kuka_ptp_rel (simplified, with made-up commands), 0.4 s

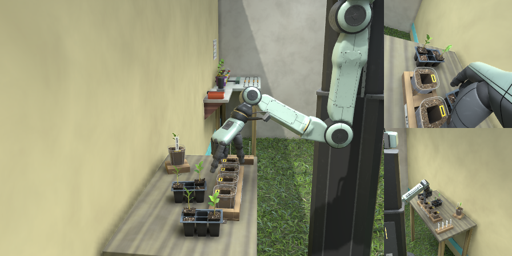R joints 66 -3 123 23 -90 -37, 332 -337 141, -1 -3 -100, 92 -39 0, 83, tips 19 -13 147, 20 125 148, 8 53 91, -14 49 79. Torso joints 708. Base. Camera 1457 215 633, -82 -51 -27, -52 85 -3

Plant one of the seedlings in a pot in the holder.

PTP_REL {A1 0.00, A2 -0.19, A3 -0.35, A4 0.00, A5 0.50, A6 -0.22}
GRIP(83.4)
SET_torso({t1 28.6})
